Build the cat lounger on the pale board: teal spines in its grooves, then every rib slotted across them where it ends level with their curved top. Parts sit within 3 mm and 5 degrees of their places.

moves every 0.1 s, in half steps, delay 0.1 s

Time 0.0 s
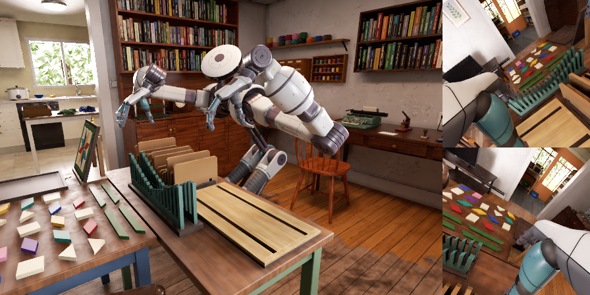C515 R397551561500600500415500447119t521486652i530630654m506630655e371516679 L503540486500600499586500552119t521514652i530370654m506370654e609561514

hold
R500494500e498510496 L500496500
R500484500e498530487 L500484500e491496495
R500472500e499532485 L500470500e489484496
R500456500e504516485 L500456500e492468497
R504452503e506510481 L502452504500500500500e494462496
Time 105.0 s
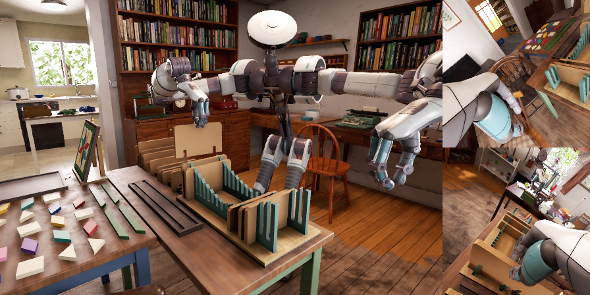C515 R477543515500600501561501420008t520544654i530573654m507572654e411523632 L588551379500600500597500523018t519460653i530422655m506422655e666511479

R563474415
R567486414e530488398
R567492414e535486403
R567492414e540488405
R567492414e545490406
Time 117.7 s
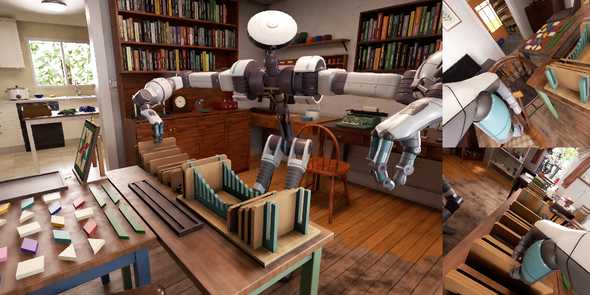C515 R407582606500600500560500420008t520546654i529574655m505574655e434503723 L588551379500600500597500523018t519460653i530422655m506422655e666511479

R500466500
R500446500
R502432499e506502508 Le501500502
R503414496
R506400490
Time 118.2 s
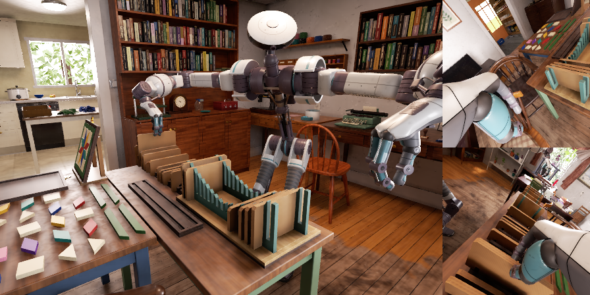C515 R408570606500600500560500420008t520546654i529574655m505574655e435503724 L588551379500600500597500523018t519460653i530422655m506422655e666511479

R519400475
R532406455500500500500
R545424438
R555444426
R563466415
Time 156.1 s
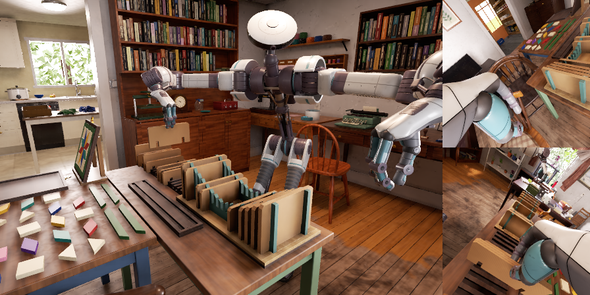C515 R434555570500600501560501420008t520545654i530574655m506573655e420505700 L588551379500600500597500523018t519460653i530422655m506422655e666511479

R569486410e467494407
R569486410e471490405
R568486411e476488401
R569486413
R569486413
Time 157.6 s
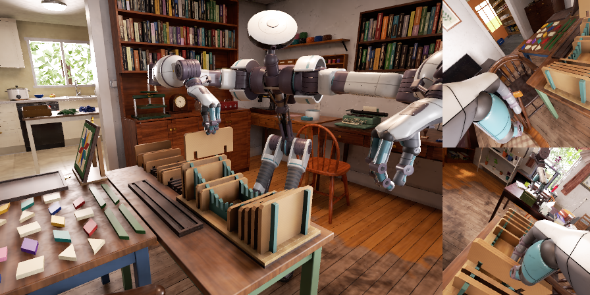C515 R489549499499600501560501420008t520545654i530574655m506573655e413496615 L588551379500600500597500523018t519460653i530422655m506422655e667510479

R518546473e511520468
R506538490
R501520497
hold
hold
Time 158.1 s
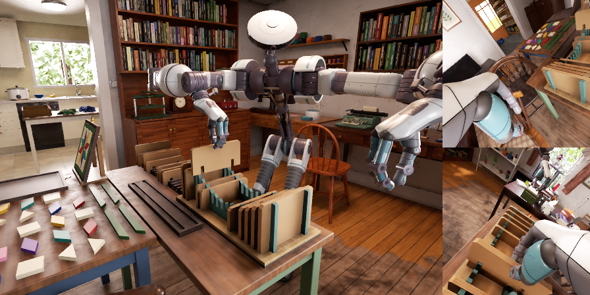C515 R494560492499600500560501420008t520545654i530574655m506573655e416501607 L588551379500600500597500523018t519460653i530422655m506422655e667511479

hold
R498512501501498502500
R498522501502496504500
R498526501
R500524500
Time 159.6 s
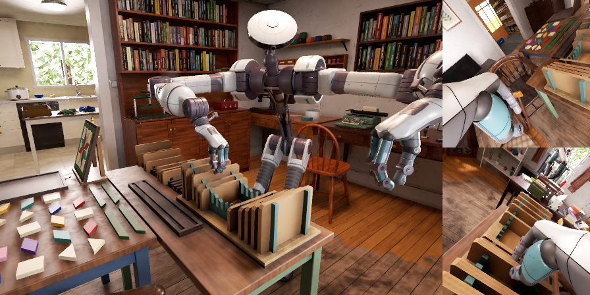C515 R494585492498600501562502422008t520545654i530574655m506573655e417513605 L588551379500600500597500523018t519460653i530422655m506422655e667511479

R501518502
hold
hold
R500500500
R500500500
R500494500
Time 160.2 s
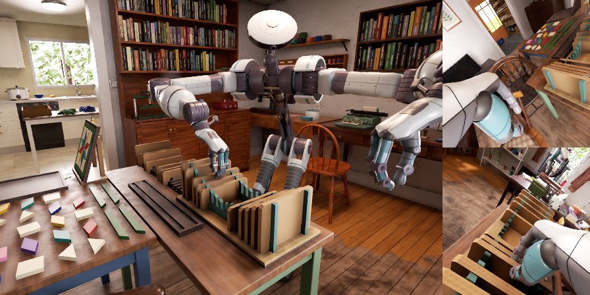C515 R494588492498600501562502422008t520545654i530574655m506573655e417515605 L588551379500600500597500523018t519460653i530422655m506422655e667511479

R500490500
R500492500
hold
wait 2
Rt498488499i500508500m500508500
Rt499490499
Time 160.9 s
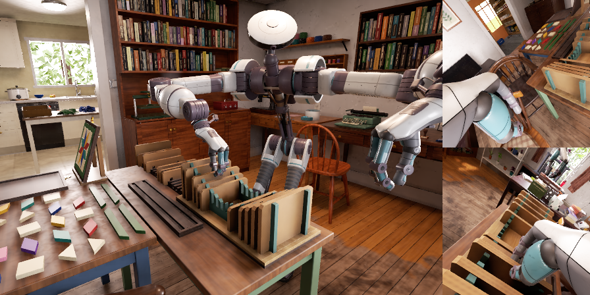C515 R494587492498600501562502422008t520545654i530574655m506573655e417514605 L588551379500600500597500523018t519460653i530422655m506422655e667511479

Rt500490498i500508500m500509499
Rt500495500m500504500
Rt500501500i500499500m500499500
Rt500504501
Rt500505500i500497500
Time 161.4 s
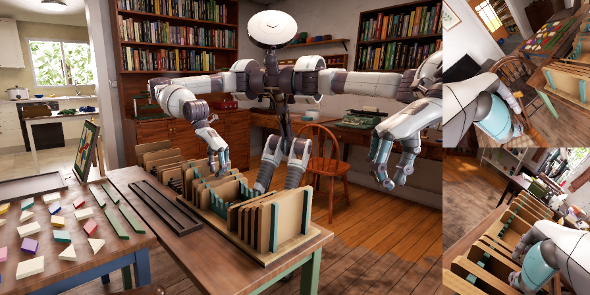C515 R494587492498600501562502422026t519535653i530582655m506582655e417514605 L588551379500600500597500523018t519460653i530422655m506422655e667511479

Rm500499500
Rt500502500
hold
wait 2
R498482501
R496462504e497474504
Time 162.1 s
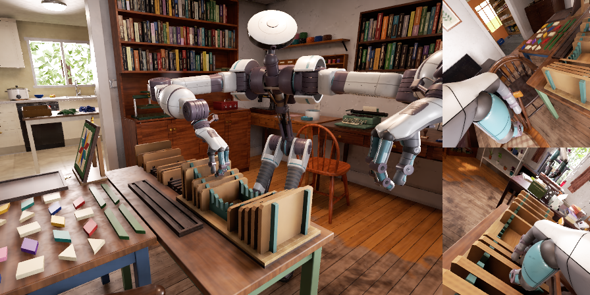C515 R494587492498600501562502422019t519540653i530579655m506579655e417514605 L588551379500600500597500523018t519460653i530422655m506422655e667511479

R486440516
R476428532
R462428550
R448438566e476468579
R439460579e474478597
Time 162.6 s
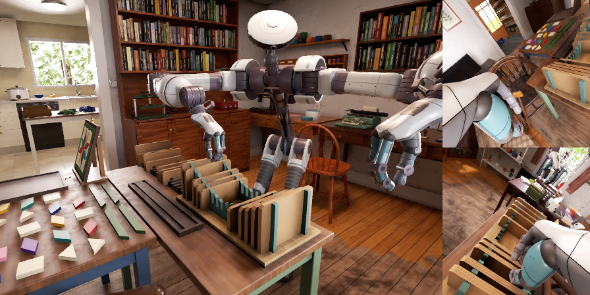C515 R489572498498600500562502422019t519540653i530579655m506579655e414507614 L588551379500600500597500523018t519460653i530422655m506422655e667511479

R435482585e477492607
R432500589502502499500e481504612
R430506588e489508613
R431512590e494508614
R430510588502500499500e500504609
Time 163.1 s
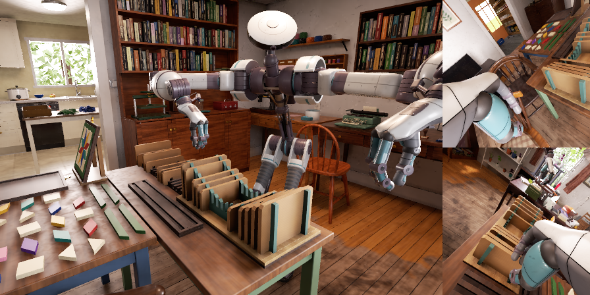C515 R472567521498600500562501421019t519540653i530579655m506579655e409505643 L588552379500600500597500523018t519460653i530422655m506422655e667511479

R432514589e505508609
R431510587502502499500e511506608
R431508587e516504606
R432512589e521502601
R432510589502500499500
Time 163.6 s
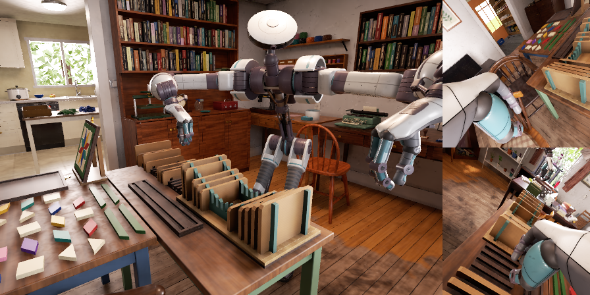C515 R452570547499600500561501421019t519540653i530579655m506579655e412507679 L588551379500600500597500523018t519460653i530422655m506422655e667510479

R431510587
R430510588502502499500
R431510587
R432510589
R433512586502500499500
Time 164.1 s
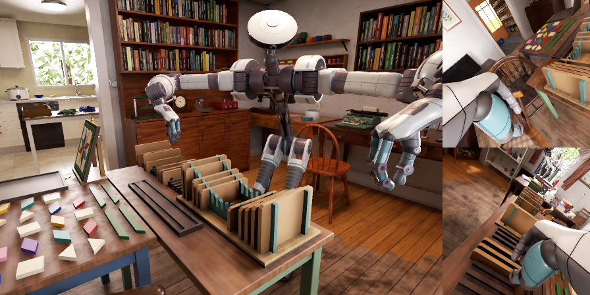C515 R435572569499600500560500420019t519540653i530579655m506579655e420507699 L588551379500600500597500523018t519460653i530422655m506422655e667510479

R435524585
R439536579
R450546565
R463550547
R479546526
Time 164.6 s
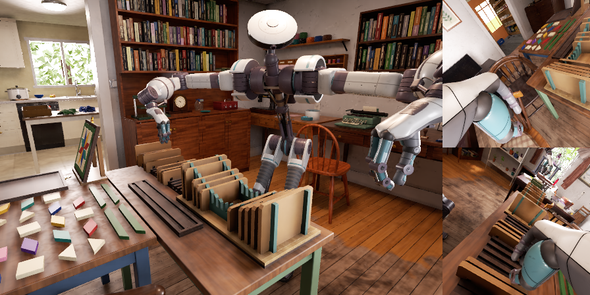C515 R419580590500600500560500420019t519540653i530579655m506579655e428505715 L588551379500600500597500523018t519460653i530422655m506422655e667510479

R490534512
R497518504500500500500
R500506500
hold
hold
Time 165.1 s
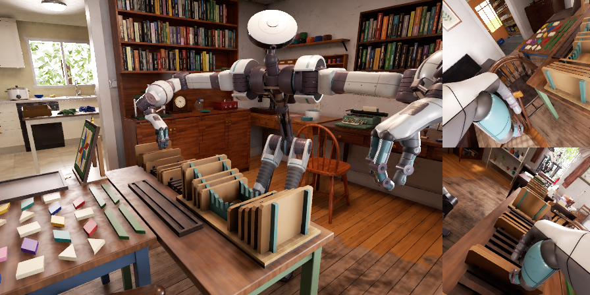C515 R416587594500600500560500420019t519540653i530579655m506579655e429506716 L588551379500600500597500523018t519460653i530422655m506422655e667510479

R502512499
R504522498
R502528499
R500528500
R500526500
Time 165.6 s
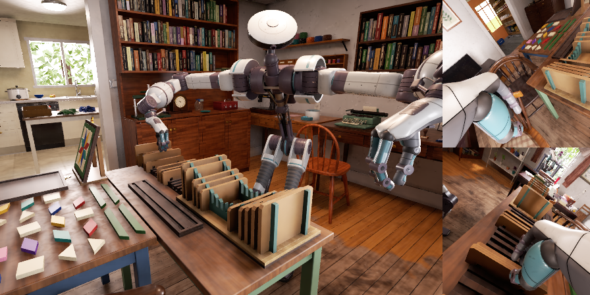C515 R417592594500600500560500420019t519540653i530579655m506579655e429506715 L588551379500600500597500523018t519460653i530422655m506422655e667510479

R500520500
R500512500
hold
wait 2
Rt500508500i500494500m500494500
hold
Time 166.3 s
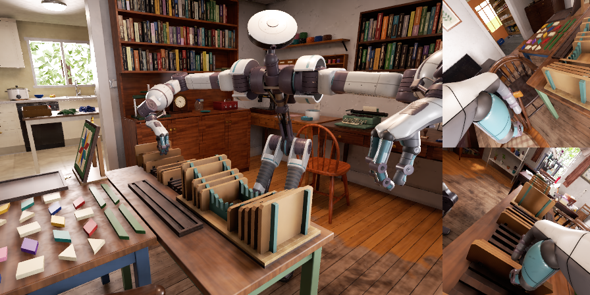C515 R417595594500600500560500420019t519540653i530579655m506579655e428507714 L588551379500600500597500523018t519460653i530422655m506422655e667510479

hold
Rt501506500i500496500m500496500
Rt502509498i500495499m499495498
Rt502512497i500493499m499493498
Rt503513496i500492498m500492497
Ri500491497m501491496
Ri500493497m502490495
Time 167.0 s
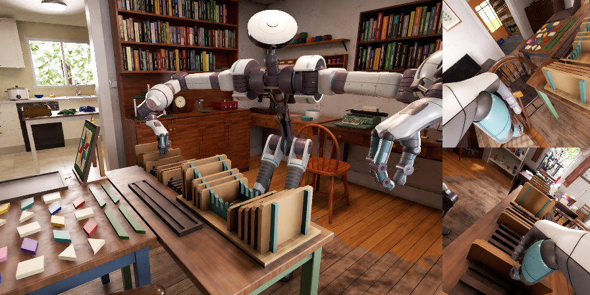C515 R417595594500600500560500420008t519545654i530574656m505574655e428507714 L588551379500600500597500523018t519460653i530422655m506422655e667510479

hold
hold
hold
R500484500
R500466500
R503448496
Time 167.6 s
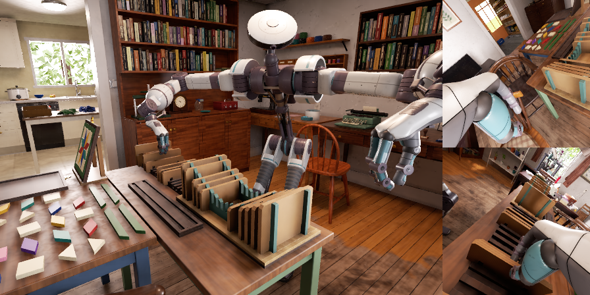C515 R417594594500600500560500420008t520545654i530573655m507573655e428507714 L588551379500600500597500523018t519460653i530422655m506422655e667510479

R509438491
R519424475
R529418459
R542428441
R556444428
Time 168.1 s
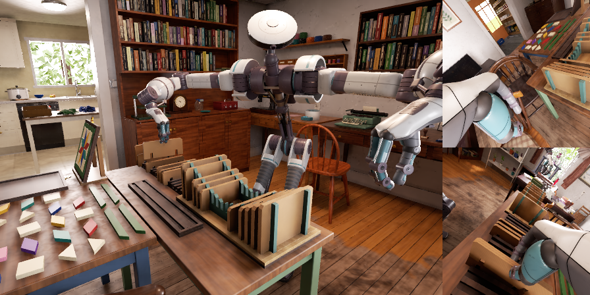C515 R420576589500600500560500420008t521545654i530574655m507572654e428505715 L588551379500600500597500523018t519460653i530422655m506422655e667510479

R562460418
R565472415500500500500e461500430
R567478414e463496425
R569476408e463494416
R569478410e466496412
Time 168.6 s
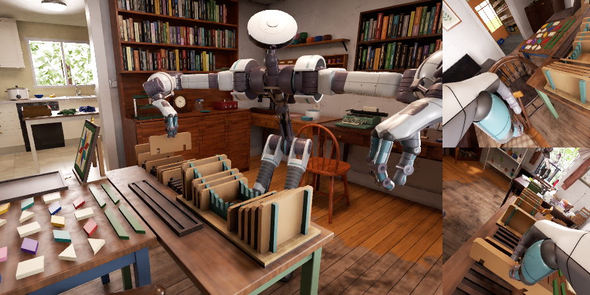C515 R436566568500600501560501420008t521545654i530574655m507572654e419506698 L587551379500600500597500523018t519460653i530422655m506422655e666510479

R567478414e470492412
R565478415e474492406
R567476414e477492400
R567476414e481490402
R567478414e486488395
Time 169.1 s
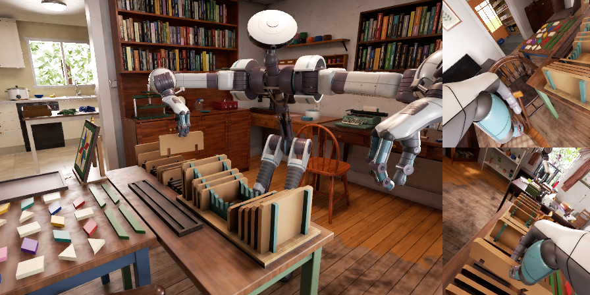C515 R454560544500600501560501420008t521545654i530574655m507572654e411504672 L588551379500600500597500523018t519460653i530422655m506422655e667510479

R567478414e491490395
R567476414e497484394
R567480414e502486394
R567482414e508484394
R567492414e512490394
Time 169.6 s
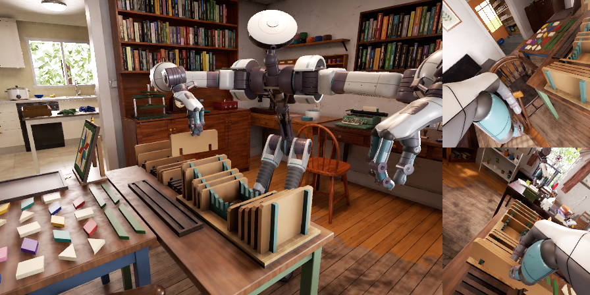C515 R474554518500600501560501420008t521545654i530574655m507572654e409500637 L588551379500600500597500523018t519460653i530422655m506422655e667511479

R568492411e519490393
R569502415e525496392
R567498414e528490399
R567500414e535490398
R567502414e538496401
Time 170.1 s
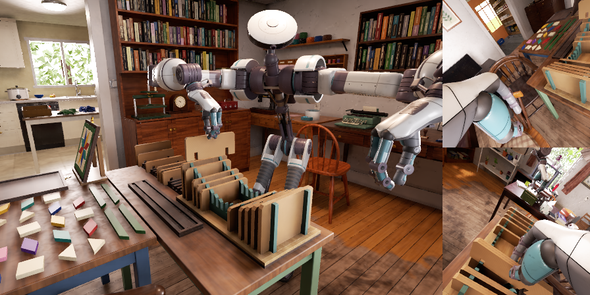C515 R490552497500600502560501420008t521545654i530574655m507572654e414497613 L588551379500600500597500523018t519460653i530422655m506422655e667510479

R569500413e544496403
R569502413e549496405
R566498412e554496406
R567500414e557500412
R567502414e560502417
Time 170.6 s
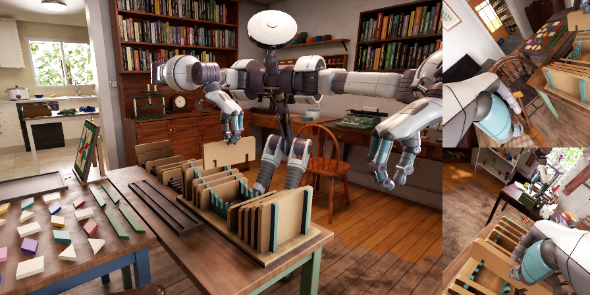C515 R509552473500600502560501420008t521545654i530574655m507572654e427496586 L588551379500600500597500523018t519460653i530422655m506422655e667511479

R565506415e566504416
R563520415e567514423
R560534419e568520429
R548546434e556524446
R533552455
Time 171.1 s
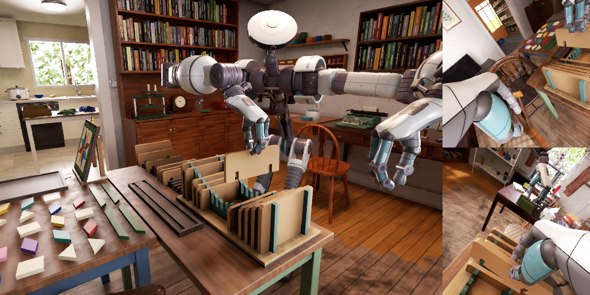C515 R526555450500600502561501420008t521545654i530574655m507572654e445498563 L588551379500600500597500523018t519460653i530422655m506422655e667511479

R516548474
R505536488
R499520498
R498508501
R498500501498500501500
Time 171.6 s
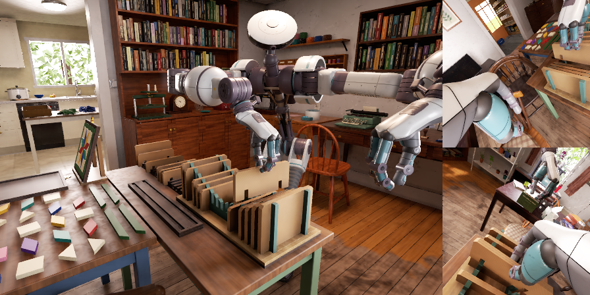C515 R532566443500600501560501420008t521545654i530574655m507572654e451504557 L588551379500600500597500523018t519460653i530422655m506422655e667511479

hold
hold
R496506497504494500500
R496512496508488503500
R498514496508490503500
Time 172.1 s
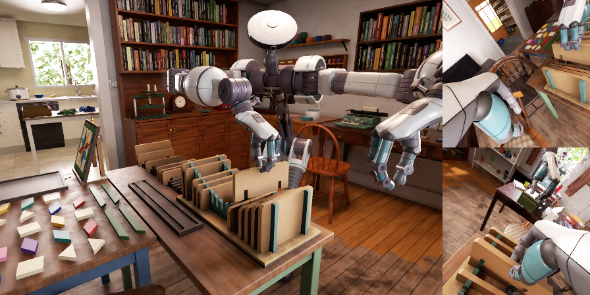C515 R531566443499600501562502421008t521545654i530574655m507572654e452505556 L588551379500600500597500523018t519460653i530422655m506422655e667511479

R501512497
R500516500
R499522503
R498526501e500508500
R498532501e500510500
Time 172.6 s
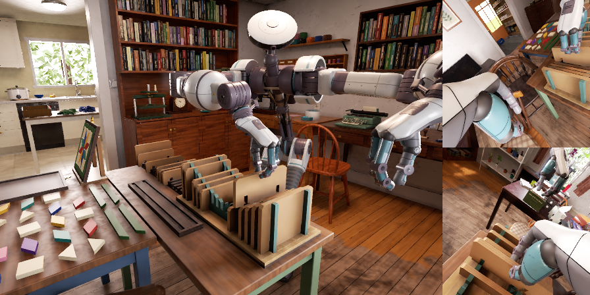C515 R531570443498600505565505424008t521545654i530574655m507572654e454508555 L588551379500600500597500523018t519460653i530422655m506422655e667511479

R500544500e502520499
R500558500e503530501
R500552500
R500540500
R501522502
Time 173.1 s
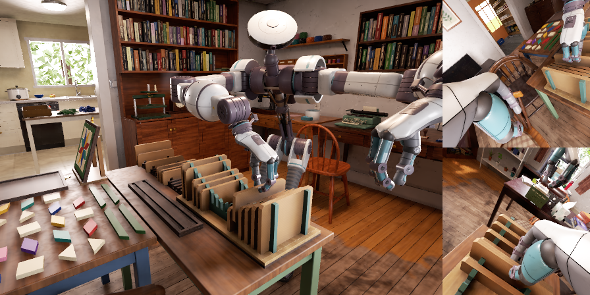C515 R531582443498600505565505424008t521545654i530574655m507572654e455513555 L588551379500600500597500523018t519460653i530422655m506422655e667510479

hold
hold
hold
Rt498492500i500504500m500505500
Rt499489499i500507500m500509500
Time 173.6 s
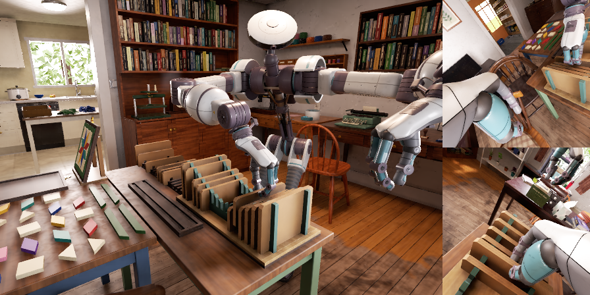C515 R531585443498600505565505424008t521544654i530574655m507572654e455515555 L588551379500600500597500523018t519460653i530422655m506422655e667511479

Rt500491498i500508500m501509499
Rt499492499i500504500m500506500
Rt500501500i500499500m499499501
Rt499504500i500497500m499497501
Rt500506500
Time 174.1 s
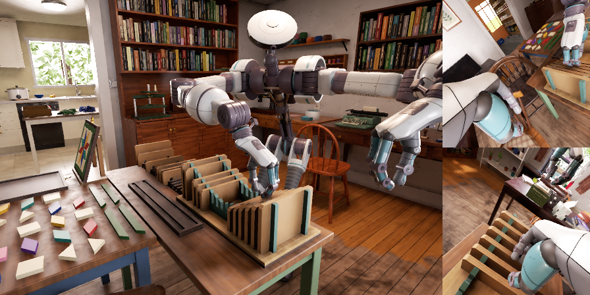C515 R531585443498600505565505424025t519535653i530580655m506580654e455515555 L588551379500600500597500523018t519460653i530422655m506422655e667511479

hold
Rt500502500
hold
Rt500501500
hold
R498498501
R496482502
R494464505
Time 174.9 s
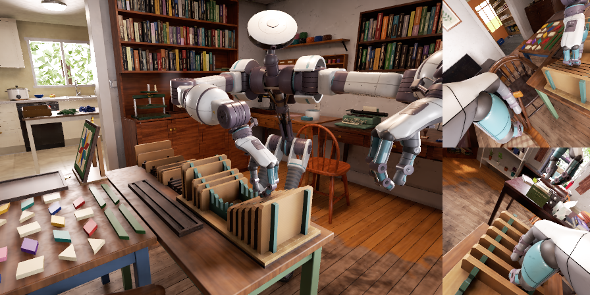C515 R530584443498600505565505424018t520540653i530578655m506578654e454515555 L588551379500600500597500523018t519460653i530422655m506422655e667511479

R484448521e475464517
R470440539
R452450561
R439470579e424480573
R431488587e423486580
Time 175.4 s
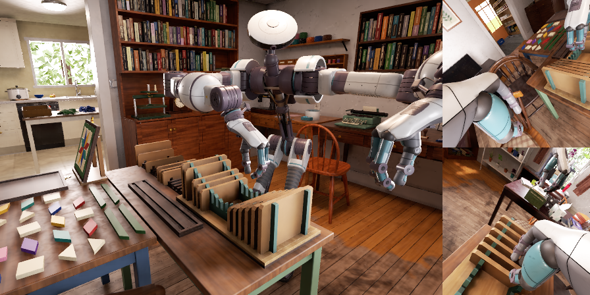C515 R523572453498600504565505424017t520540653i530578655m506578654e445508562 L588551379500600500597500523018t519460653i530422655m506422655e667511479

R430498588500502500500e425492588
R431502587e431498590
R432502589e435500594
R431504590502500499500e440502596
R430502588e446500598
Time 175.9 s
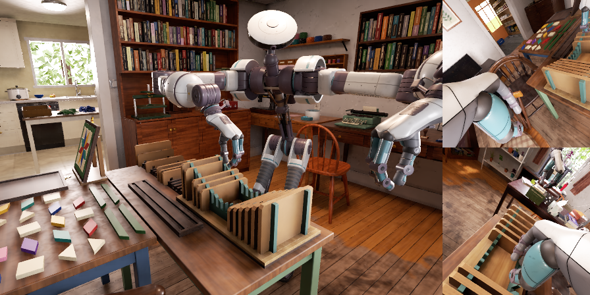C515 R505572477497600503564504423017t520540653i530578655m506578654e426506586 L588551379500600500597500523018t519460653i530422655m506422655e667511479

R431504590502502499500e451502600
R431502590e456502604
R431502590501502497500e463502605
R432502589e465502611
R431504590e471504613
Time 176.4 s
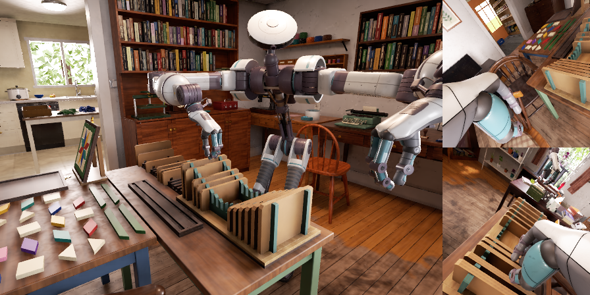C515 R486572501499600502563502422017t520540653i530578655m506578654e414506614 L588551379500600500597500523018t519460653i530422655m506422655e667510479

R431506590e479506611
R430508588500502500500e486506612
R431518587e490506612
R432524589502502499500e496508609
R431518587e501508611
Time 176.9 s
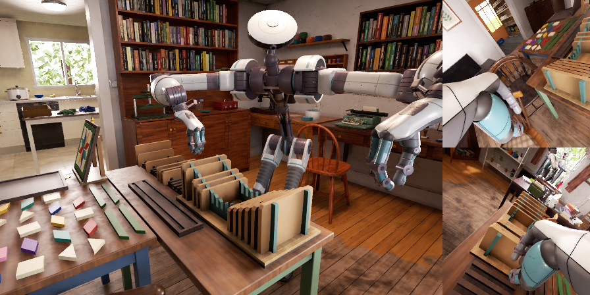C515 R468575525499600501562501422017t520540653i530578655m506578654e409508645 L588551379500600500597500523018t519460653i530422655m506422655e667510479

R431520587500502500500e507510610
R433522586e512504606
R433522586e516502601
R433520586e521502597
R434520588502502499500e525500597
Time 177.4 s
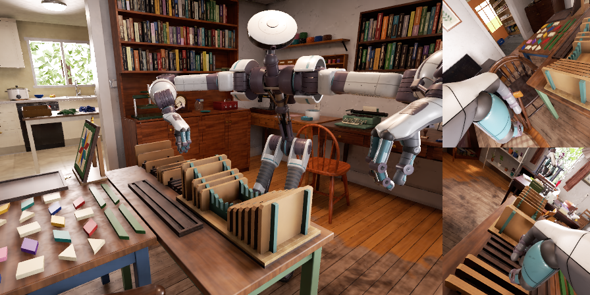C515 R450580549499600500561500421017t520540653i530578655m506578654e411509675 L588551379500600500597500523018t519460653i530422655m506422655e667511479

R432522589e529500595
R431520587e530496583
R433522586500500500500e532494578
R432520585
R437524585
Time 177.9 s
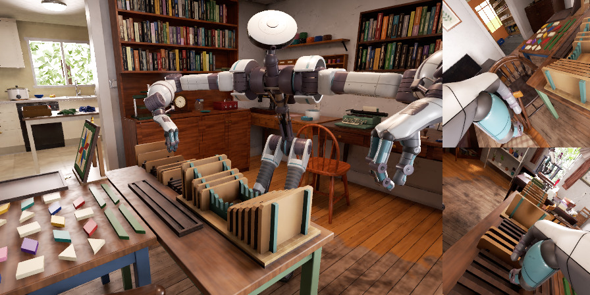C515 R432586573500600499560499420017t520540653i530578655m506578654e420509699 L588551379500600500597500523018t519460653i530422655m506422655e667511479

R446532571
R459540553
R475540530
R488534512
R496518504
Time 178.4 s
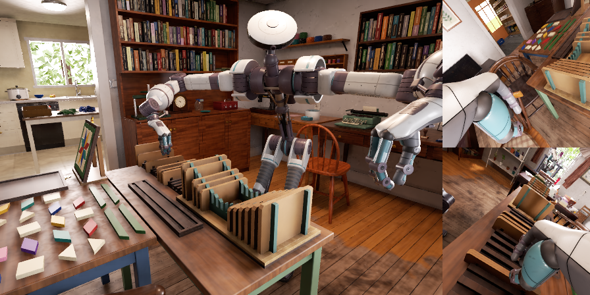C515 R421595587500600499560499420017t520540653i530578655m506578654e426508711 L588551379500600500597500523018t519460653i530422655m506422655e667511479

hold
hold
R500500500
R500502500
R501512502
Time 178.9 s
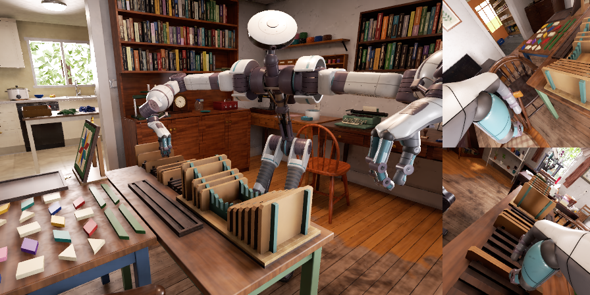C515 R421596588499600500560500420017t520540653i530578655m506578654e426508710 L588551379500600500597500523018t519460653i530422655m506422655e667511479

R502522504501502497500
R502526504
R501528502500500500500
R500528500
R500524500
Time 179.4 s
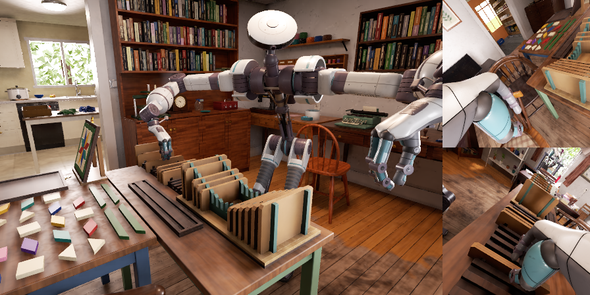C515 R421602588500600500560500420017t520540653i530578655m506578654e425509710 L588551379500600500597500523018t519460653i530422655m506422655e667511479

R500514500
hold
hold
hold
Rt500508500i499495500m500495500
hold
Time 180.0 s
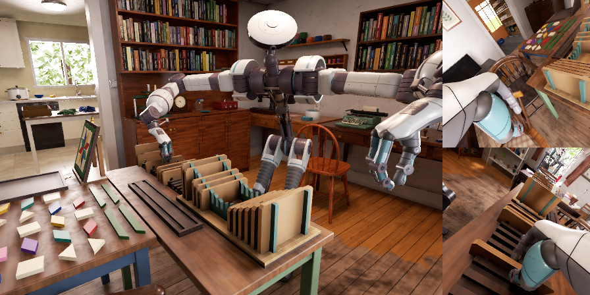C515 R421605588500600500560500420017t520540653i530578655m506578654e425510709 L588551379500600500597500523018t519460653i530422655m506422655e667511479

hold
Rt501506500i500497500m500497500
Rt501509499i501495499m499495499
Rt502513497i501493498m499494498
Rt502514495i500492497m499492497
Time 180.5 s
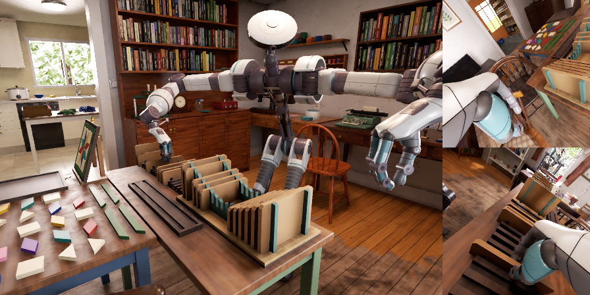C515 R421605588500600500560500420009t520545654i530574655m505574655e425510709 L588551379500600500597500523018t519460653i530422655m506422655e667511479

Rt502511496m501491496
Rt501510496i499491496
hold
hold
hold
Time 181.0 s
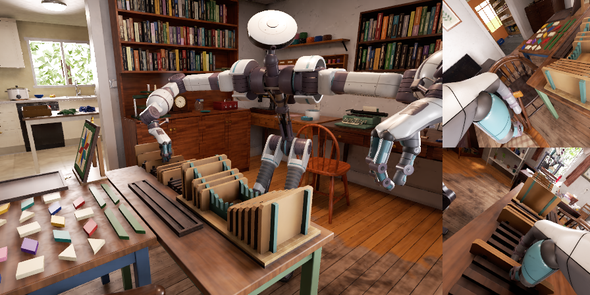C515 R421605588500600500560500420008t520544654i530572654m506572654e425510709 L588551379500600500597500523018t519460653i530422655m506422655e667511479

R500484500
R501466497
R504448494
R508438489
R522428472
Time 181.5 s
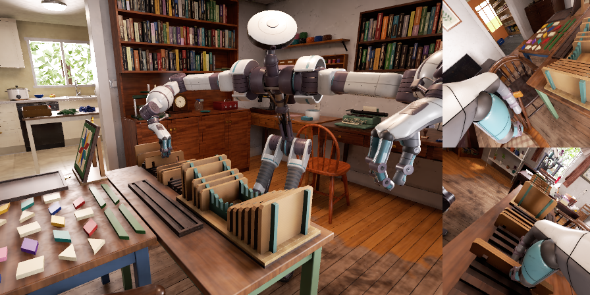C515 R421597587500600500560500420008t520543654i530572654m506572654e425509710 L588551379500600500597500523018t519460653i530422655m506422655e667511479

R536426451
R551438431
R560456419e468498444
R565466415
R564468413
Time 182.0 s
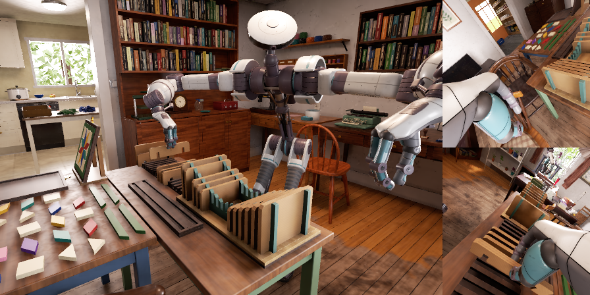C515 R434581571500600500560500420008t520543654i530572654m506572654e421508702 L588551379500600500597500523018t519460653i530422655m506422655e667511479

R565472415
R565472415
R568470415e474494410
R567470414e476488410
R567470414e480488401
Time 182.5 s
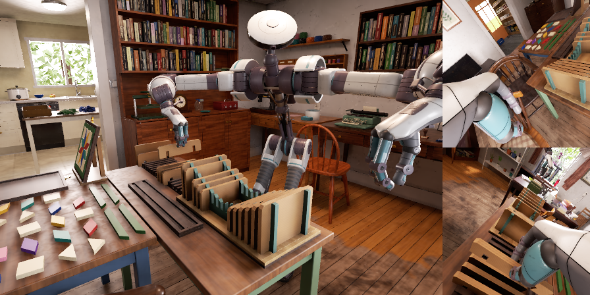C515 R451573548500600501560501420008t520543654i530572654m506572654e412508680 L588551379500600500597500523018t519460653i530422655m506422655e667511479

R565472415e485492401
R565468415e490490398
R566470416e494488398
R567472414e499488394
R567474414e505486393
